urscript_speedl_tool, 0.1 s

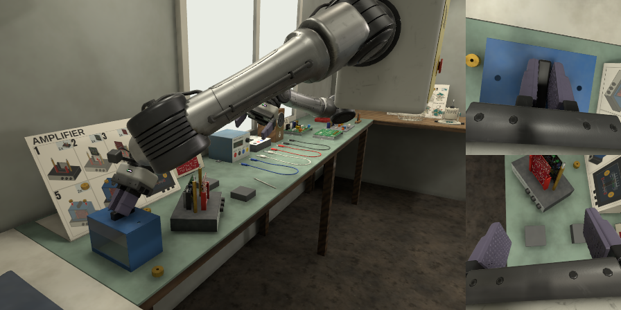R 61 215 1019, -57 58 -59, -81 -29 50, 94. L -269 335 668, -37 74 -56, -83 0 56, 16. Base. Camera 1209, 0 29 96, 100 0 0

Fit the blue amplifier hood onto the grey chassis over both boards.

speedl(in_tool([0.000, 0.000, 0.000, 0.00, 0.00, 0.00]), a=5) # right
rq_move(0) # right
speedl(in_tool([0.081, -0.001, -0.090, 0.00, 0.00, 0.00]), a=5) # left
rq_move(255) # left
set_base([0.000, 0.000, 0.00])
